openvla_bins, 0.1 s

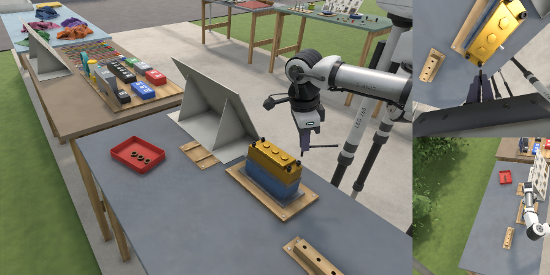R 265 20 738, 21 80 56, 5 -58 81, 5. Base. Camera 639, 0 -82 -58

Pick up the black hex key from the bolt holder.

125 132 131 127 139 112 0 128 128 128
